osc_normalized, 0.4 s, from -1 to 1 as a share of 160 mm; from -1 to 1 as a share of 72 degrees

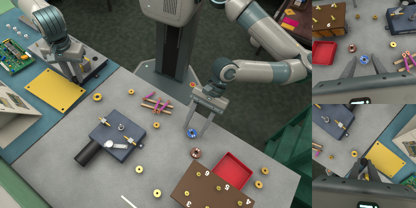R 622 -126 140, 0 0 -100, 37 -93 0, 27. L 563 358 42, 56 -6 -83, -11 -99 0, 56. Base. Camera 956 373 797, -48 -22 -85, -45 89 3

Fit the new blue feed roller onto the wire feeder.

[0.000, 0.000, 0.000, 0.000, 0.000, 0.000, 1.00, -0.004, -0.002, -0.100, 0.000, 0.000, 0.000, 0.13, 0.000, 0.000, 0.000]
